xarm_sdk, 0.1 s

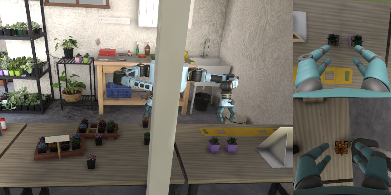R 385 -126 113, 4 -30 -95, -99 -15 0, 61, tips 19 -39 131, 19 38 131, -19 38 131, -19 -38 131. L 533 418 212, 36 9 -93, 26 -97 1, 57, tips 19 37 131, 19 -37 131, -19 -37 131, -19 37 131. Base. Camera 1893 62 886, -91 -12 -39, -15 99 5
right.set_servo_cartesian([385.0, -126.1, 112.6, 179.9, -17.8, -81.6])
right.set_gripper_position(462)
right.move_thumb(18.8, -38.6, 130.8)
right.move_index(18.6, 38.3, 131.2)
right.move_middle(-18.6, 38.2, 130.8)
right.move_ring(-18.6, -38.1, 130.8)
left.set_servo_cartesian([533.1, 417.9, 211.5, 179.5, -22.0, 15.2])
left.set_gripper_position(436)
left.move_thumb(18.6, 36.9, 130.7)
left.move_index(18.6, -36.6, 130.9)
left.move_middle(-18.6, -37.1, 131.2)
left.move_ring(-18.6, 36.6, 130.9)
base.move(0.0, 0.0, 0.0)

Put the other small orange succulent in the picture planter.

right.set_servo_cartesian([385.5, -125.8, 95.2, 179.8, -17.2, -81.0])
right.set_gripper_position(454)
right.move_thumb(18.8, -38.1, 130.8)
right.move_index(18.6, 37.3, 131.2)
right.move_middle(-18.6, 37.2, 130.8)
right.move_ring(-18.6, -37.9, 130.8)
left.set_servo_cartesian([533.2, 418.2, 211.4, 179.5, -22.0, 15.2])
left.set_gripper_position(445)
left.move_thumb(18.6, 37.8, 130.7)
left.move_index(18.6, -36.9, 130.9)
left.move_middle(-18.6, -37.7, 131.2)
left.move_ring(-18.6, 36.7, 130.9)
base.move(0.0, -0.1, 0.0)
